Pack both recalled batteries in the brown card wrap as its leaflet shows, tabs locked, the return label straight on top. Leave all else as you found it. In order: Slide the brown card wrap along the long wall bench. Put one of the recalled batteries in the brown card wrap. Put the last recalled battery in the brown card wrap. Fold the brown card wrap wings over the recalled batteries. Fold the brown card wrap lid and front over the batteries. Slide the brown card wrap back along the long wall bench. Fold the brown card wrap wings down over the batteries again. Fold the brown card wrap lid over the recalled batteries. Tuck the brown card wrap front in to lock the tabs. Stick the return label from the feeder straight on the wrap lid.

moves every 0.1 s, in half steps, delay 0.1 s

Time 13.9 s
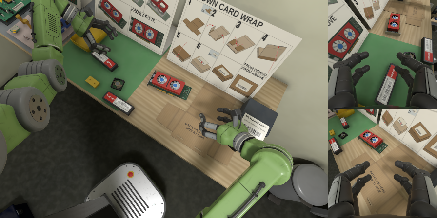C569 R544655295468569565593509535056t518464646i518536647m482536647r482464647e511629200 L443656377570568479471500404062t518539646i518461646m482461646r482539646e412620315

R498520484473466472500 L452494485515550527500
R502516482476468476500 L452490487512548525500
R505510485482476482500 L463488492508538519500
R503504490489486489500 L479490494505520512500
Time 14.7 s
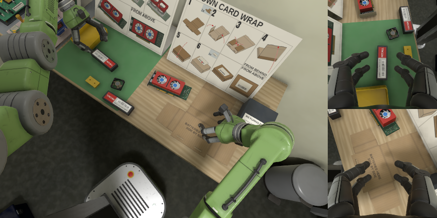C569 R544660291471587540581500559056t518464646i518536647m482536647r482464647e514624207 L431655375541584465435500424062t518539646i518461646m482461646r482539646e414600320

hold
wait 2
L501496494
hold
hold
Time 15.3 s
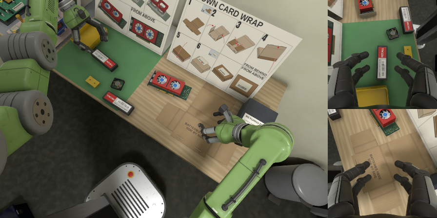C569 R544660291471587541581500559056t518464646i518536647m482536647r482464647e514624207 L431655375541584465435500424062t518539646i518461646m482461646r482539646e414600320

hold
R493520507
R485540515
R480550518
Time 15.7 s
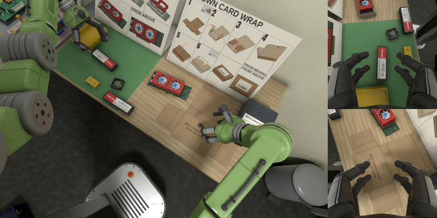C569 R544661291471587541581500559056t518464646i518536647m482536647r482464647e514624207 L431655375541584465435500424062t518539646i518461646m482461646r482539646e415600320

R482548518
R483544516
R489538511
R492530503
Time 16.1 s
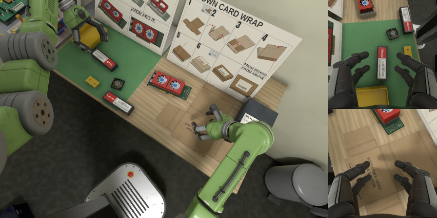C569 R540672296470587540581500559056t518464646i518536647m482536647r482464647e512627209 L431655375541584465435500424062t518539646i518461646m482461646r482539646e415600320

R496524498
R500518496
R500516496
R495516490 L500498498
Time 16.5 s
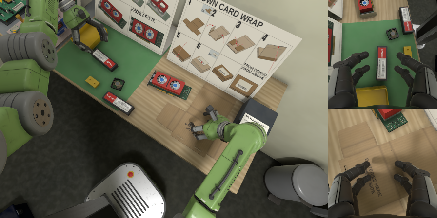C569 R539677296471587541581500559056t518464646i518536647m482536646r482464646e512629209 L431655375541584465435500424062t518539646i518461646m482461646r482539646e415600320

R490516485
R488516481
R488516477498498500500
R488516475m500496500r500495501
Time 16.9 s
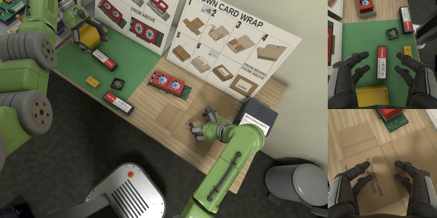C569 R538677296471586541581499558056t518464646i518536647m482540646r482468646e511630207 L431655375541584465435500424062t518539646i518461646m482461646r482539646e415600320

R485516473m500495501r500493502
R485516473m500493500r500491502
R486516475m500494500r500489503
R486516479m500494500r500489503
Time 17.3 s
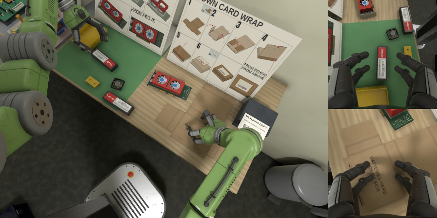C569 R536677292471587541581499559056t518464646i518536647m482539647r482470645e509631204 L431655375541584465435500424062t518539646i518461646m482461646r482539646e415600320

R486516479r500487503
Rm500493500r500486503
R493516487r500486502
Rm500493499r500485502
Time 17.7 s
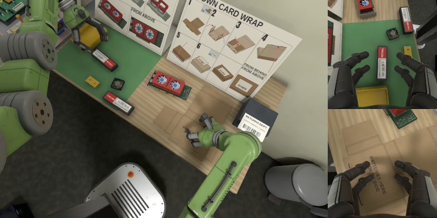C569 R534677290471587541581499559056t518464646i518536647m482538647r482469646e507631202 L431655375541584465435500424062t518539646i518461646m482461646r482539646e415600320

Rm500493499r500484502
Rm500493499r500483503
Rr500483503
Rr500482503
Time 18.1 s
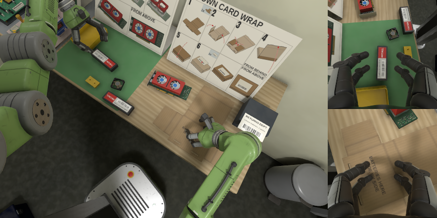C569 R534677290471587541581499559056t518464646i518536647m482536647r482468646e507631202 L431655375541584465435500424062t518539646i518461646m482461646r482539646e415600320

R493516489m500494499r500482502
R488516483r500482502
R488504483m500498499r500483502
R491482487
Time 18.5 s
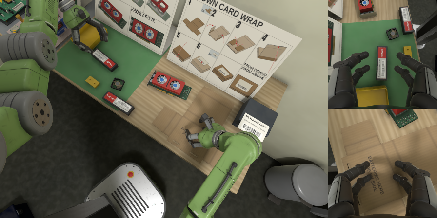C569 R534677289471587540581500559056t518464646i518536647m482533647r482464646e507631202 L431655375541584465435500424062t518539646i518461646m482461646r482539646e415600320

R480460500502498500500t500497500i500503500m500506500r500483500e494496501
R465442515504496500500m500507501r500500499e495490511
R444444526502492502500t500497500r500510499e492488517
R427446533502488502500m500503500r500512499
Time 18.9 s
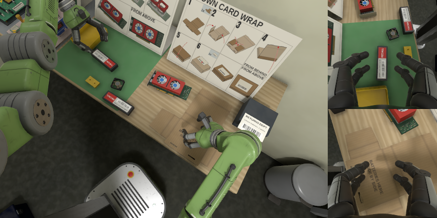C569 R530670289470587540580500560059t518462646i518538647m482536646r482448648e505631201 L431655375541584465435500424062t518539646i518461646m482461646r482539646e415600320

R413456537502488502500r500508499
R407472537502488504500m500501500
R403484536502486504500r500502500
R401488536502486504500
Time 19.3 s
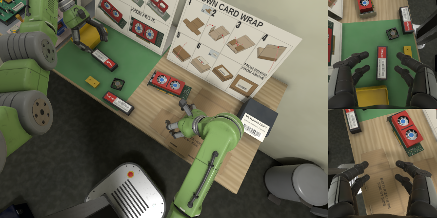C569 R512661297466586539575500566062t518461646i518539646m482539646r482460647e502628205 L431655375541584465435500424062t518539646i518461646m482461646r482539646e414600320

R401490538504486504500
R401490538504486504500
R401490538502488504500
R401490536502488504500
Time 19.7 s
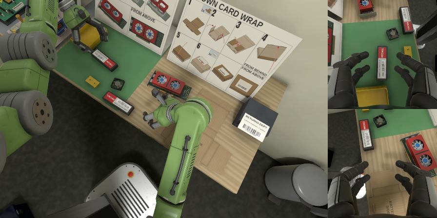C569 R491659305460584536568500574062t518461646i518539646m482539647r482461647e497627210 L431655375541584465435500424062t518539646i518461646m482461646r482539646e415600320

R401492536504486504500
R401490536504486504500
R401490538504488504500e472492543 Le500498502
R401490538504488504500
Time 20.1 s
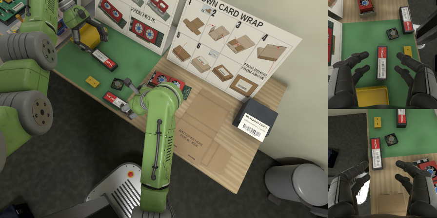C569 R470658313456583533560500580062t518461646i518539646m482539647r482461647e492625217 L431655375541584465435500424062t518539646i518461646m482461646r482539646e415600320

R426492525502490502500
R465494509
hold
hold
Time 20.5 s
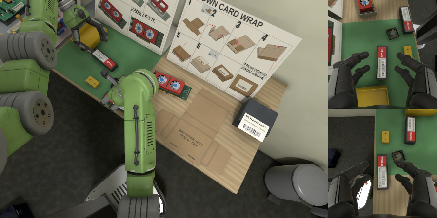C569 R455656318452582531555500584062t518461646i518539646m482539647r482461647e487622223 L431655375541584465435500424062t518539646i518461646m482461646r482539646e415599320

R502498498
hold
R498508500 L500506496
R490538503e500500502 L505540491e502524500
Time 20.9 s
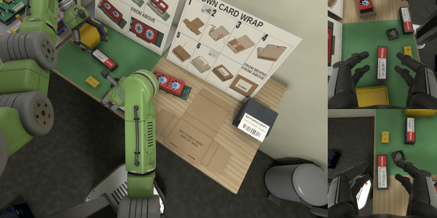C569 R455656318452582531555500583062t518461646i518539646m482539647r482461647e487623223 L431655375541584465435500424062t518539646i518461646m482461646r482539646e415599320

R481568508e496498500 L513572485e506540495
R481576508e494496503 L515582485500500500500e508542495
R485568508e496496502 L513572487e506538495
R488554505 L509556489
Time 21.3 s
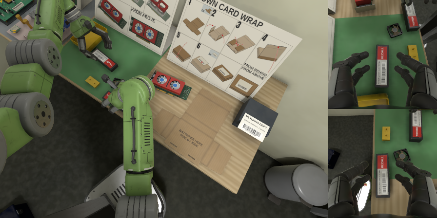C569 R452668320452582531555501584062t518461646i518539646m482539647r482461647e486622223 L433667373541584464435500424062t518539646i518461646m482461646r482539646e416605319

R492540503 L505540491
R496522500 L503520494
hold
R500498496
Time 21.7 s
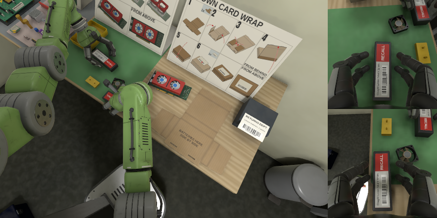C569 R450677322452582531555500584062t518461646i518539646m482539647r482461647e485623224 L435676372542584464435500424062t518539646i518461646m482461646r482539646e416610318

L500498496
hold
hold
hold
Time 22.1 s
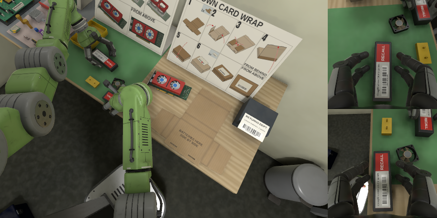C569 R450677321452582531555500583062t518461646i518539646m482539647r482461647e485623224 L435677372541584465435500424062t518539646i518461646m482461646r482539646e416611318

hold
L499496494
R500496496
hold
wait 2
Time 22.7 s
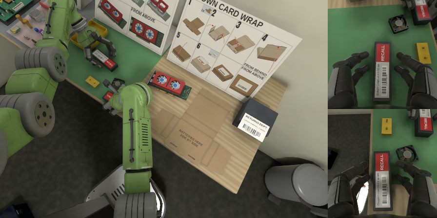C569 R450677321452582531555500583062t518461646i518539646m482539647r482461647e485623224 L435677372541584465435500424062t518539646i518461646m482461646r482539646e416611318

Rt500503500i500497500m500497500r500503500 Lt500497500i500503500m500503500r500497500
Rt500509500i500491500m500491500r500509500 Lt500491500i500509500m500509500r500491500
Rt500512500i500488500m500488500r500512500 Lt500488500i500512500m500512500r500488500
Rt500504500i500496500m500496500r500504500 Lt500492500i500507500m500507500r500493500
Rt500507499i500489498m500489498r500511498 Lt500494499i500509499m500509499r500491499
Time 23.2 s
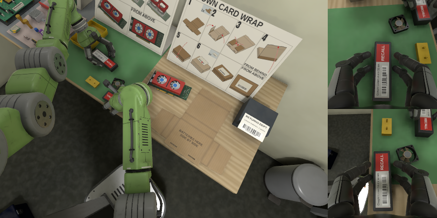C569 R450677321452582531555500583046t518469647i518531647m482532647r482468647e485623224 L435677372541584465435500424046t518531646i518469646m482469646r482531646e416611318

Rt500515495i500478493m500478493r500522493 Lt500488496i500519494m500519494r500480494
Rt500523492i500468488m500468488r500533487 Lt500481493i500529489m500530488r500469488
Rm500468487r500533487 Lt500484494i500524490m500531488r500469488
Rt500489505i500516506m500498501r500503501 Lt500493498i500511496m500529489r500471489
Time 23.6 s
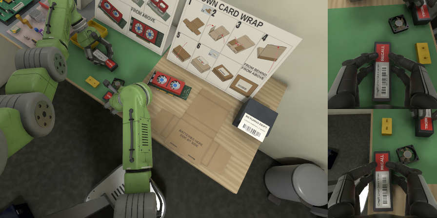C569 R450677321452582531555500583007t518486642i518509640m482527646r482473646e485623224 L435677372541584464435500424011t518516642i518489641m482473646r482527646e416611318

Lt500514506i500478509m500502501r500497501
Rm500497501
Rr500505499 Lt500511504m500503501r500496501
Rm500495499r500506499 L500498496m500505500r500495500
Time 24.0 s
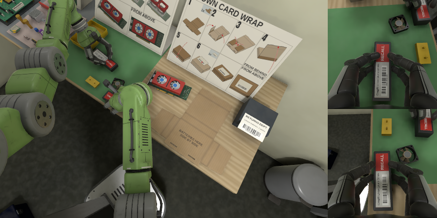C569 R450677321452582531555500583031t518476647i518523646m482528647r482472648e485623224 L435676372541584465435500424023t518521645i518482645m482472647r482528647e416611318

Rm500494499 Lm500506500r500494500
Rm500493499r500507499 Lr500494499
Lm500507499r500493498
R500492496m500492498r500508498 L500490496r500492498
R500460496 L502456496m500508498
